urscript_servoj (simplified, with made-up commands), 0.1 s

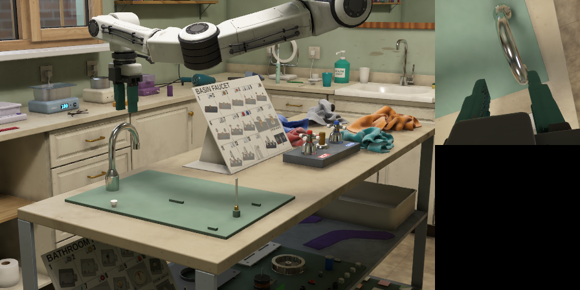R joints -36 73 72 67 -67 -99 -89, 920 5 242, 0 -1 -100, 88 -47 0, 45. Torso joints 584. Base. Camera 190 1589 529, 27 -94 -23, -96 -28 0
servoj([-0.6225, 1.2739, 1.2553, 1.1671, -1.1780, -1.7281, -1.5478])
rq_move(132)
set_torso([0.584])
set_base([0.000, 0.000, 0.0000])

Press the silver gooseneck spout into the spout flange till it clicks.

servoj([-0.6065, 1.2659, 1.2386, 1.0699, -1.1440, -1.6975, -1.6006])
